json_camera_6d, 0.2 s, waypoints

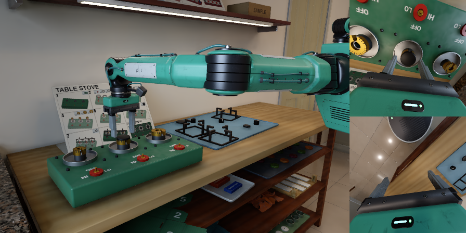R 775 -212 1204, 0 97 24, -100 2 -7, 110. L -174 50 849, 0 97 24, -71 17 -68, 60. Base. Camera 381, 0 -97 -24
{"right": {"position": [0.775, -0.212, 1.204], "rotation": [0.078, 0.243, -0.967, -0.997, 0.020, -0.075], "gripper": 0.110}, "left": {"position": [-0.174, 0.050, 0.849], "rotation": [0.700, 0.168, -0.694, -0.714, 0.167, -0.680], "gripper": 0.060}, "base": [0.000, 0.000, 0.000]}

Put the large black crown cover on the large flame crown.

{"right": {"position": [0.775, -0.212, 1.204], "rotation": [0.078, 0.243, -0.967, -0.997, 0.019, -0.075], "gripper": 0.110}, "left": {"position": [-0.166, 0.018, 0.863], "rotation": [0.700, 0.168, -0.694, -0.714, 0.167, -0.680], "gripper": 0.060}, "base": [0.000, 0.000, 0.000]}
